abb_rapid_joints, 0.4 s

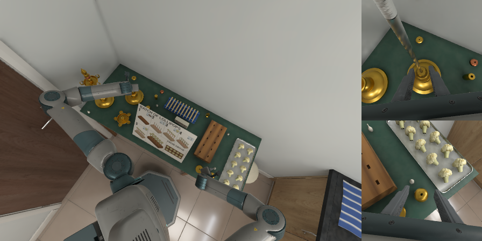R joints 94 4 -130 121 -131 77 -37, 510 -24 73, 49 -10 -87, -20 -98 0, 68. L joints 87 114 -109 115 49 -63 85, 291 783 143, 19 47 -86, 93 -37 0, 39. Torso joints 778. Base. Camera 214 106 1227, 24 25 -94, 87 -49 9
T_ROB_R: MoveAbsJ [94.2,3.6,-130.3,121.4,-131.3,77.0,-36.6], vmax, fine, tool0;
T_ROB_R: g_MoveTo 67.6;
T_ROB_L: MoveAbsJ [87.1,113.9,-109.3,115.5,48.9,-63.0,84.7], vmax, fine, tool0;
T_ROB_L: g_MoveTo 38.7;
Set_torso [778.4];
Set_base [0.0,0.0,0.0];

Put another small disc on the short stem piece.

T_ROB_L: MoveAbsJ [86.0,118.6,-98.2,124.2,54.6,-72.2,81.0], vmax, fine, tool0;
T_ROB_L: g_MoveTo 59.7;
Set_base [0.0,0.1,0.0];
